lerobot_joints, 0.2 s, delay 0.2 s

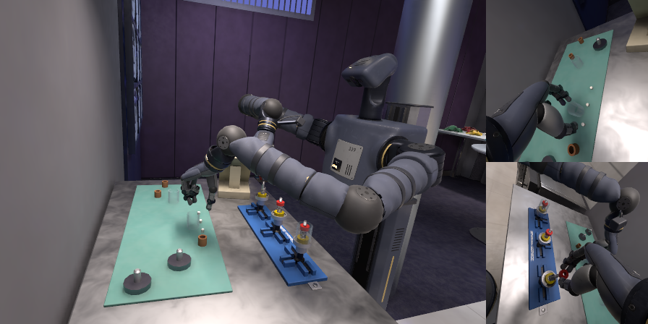R joints 108 41 -90 127 85 -62 40, 410 -28 1004, 0 0 -100, 62 79 0, 16, tips 15 30 124, 24 60 126, 6 62 125, -10 41 62, -21 40 56. L joints 80 25 -67 82 78 -71 1, 617 28 949, -1 0 -100, -61 80 1, 44, tips 15 -17 124, 24 -76 125, 6 -76 125, -10 -40 66, -22 -39 59. Torso joints 602. Base. Camera 777 749 1281, -35 -90 -27, -94 34 8
{"right_j1.pos": 108.4, "right_j2.pos": 41.0, "right_j3.pos": -89.6, "right_j4.pos": 127.4, "right_j5.pos": 85.5, "right_j6.pos": -61.7, "right_j7.pos": 40.1, "right_grip.pos": 17, "right_thumb_x.pos": 14.6, "right_thumb_y.pos": 30.2, "right_thumb_z.pos": 124.5, "right_index_x.pos": 23.6, "right_index_y.pos": 60.5, "right_index_z.pos": 125.5, "right_middle_x.pos": 5.9, "right_middle_y.pos": 62.0, "right_middle_z.pos": 125.1, "right_ring_x.pos": -10.1, "right_ring_y.pos": 41.3, "right_ring_z.pos": 62.0, "right_little_x.pos": -21.5, "right_little_y.pos": 39.9, "right_little_z.pos": 55.9, "left_j1.pos": 80.0, "left_j2.pos": 24.8, "left_j3.pos": -66.7, "left_j4.pos": 81.8, "left_j5.pos": 77.7, "left_j6.pos": -70.6, "left_j7.pos": 0.6, "left_grip.pos": 46, "left_thumb_x.pos": 14.8, "left_thumb_y.pos": -17.0, "left_thumb_z.pos": 124.4, "left_index_x.pos": 23.9, "left_index_y.pos": -76.3, "left_index_z.pos": 125.5, "left_middle_x.pos": 6.0, "left_middle_y.pos": -76.2, "left_middle_z.pos": 124.9, "left_ring_x.pos": -10.0, "left_ring_y.pos": -39.8, "left_ring_z.pos": 66.1, "left_little_x.pos": -21.8, "left_little_y.pos": -38.6, "left_little_z.pos": 59.2, "t1.pos": 602.0, "forward.pos": 0.0, "left.pos": 0.0, "turn_left.pos": 0.0}

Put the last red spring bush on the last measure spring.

{"right_j1.pos": 108.5, "right_j2.pos": 41.2, "right_j3.pos": -89.3, "right_j4.pos": 127.9, "right_j5.pos": 86.1, "right_j6.pos": -61.8, "right_j7.pos": 40.3, "right_grip.pos": 15, "right_thumb_x.pos": 14.8, "right_thumb_y.pos": 31.9, "right_thumb_z.pos": 124.2, "right_index_x.pos": 23.7, "right_index_y.pos": 59.2, "right_index_z.pos": 125.1, "right_middle_x.pos": 5.9, "right_middle_y.pos": 60.8, "right_middle_z.pos": 124.6, "right_ring_x.pos": -10.1, "right_ring_y.pos": 40.8, "right_ring_z.pos": 63.0, "right_little_x.pos": -21.0, "right_little_y.pos": 39.9, "right_little_z.pos": 57.1, "left_j1.pos": 79.4, "left_j2.pos": 21.9, "left_j3.pos": -68.3, "left_j4.pos": 77.6, "left_j5.pos": 76.6, "left_j6.pos": -67.8, "left_j7.pos": -0.7, "left_grip.pos": 46, "left_thumb_x.pos": 14.9, "left_thumb_y.pos": -17.4, "left_thumb_z.pos": 124.4, "left_index_x.pos": 23.8, "left_index_y.pos": -75.9, "left_index_z.pos": 125.4, "left_middle_x.pos": 5.9, "left_middle_y.pos": -75.8, "left_middle_z.pos": 124.9, "left_ring_x.pos": -10.0, "left_ring_y.pos": -39.8, "left_ring_z.pos": 66.3, "left_little_x.pos": -21.4, "left_little_y.pos": -38.8, "left_little_z.pos": 58.4, "t1.pos": 600.3, "forward.pos": 0.0, "left.pos": 0.0, "turn_left.pos": 0.0}
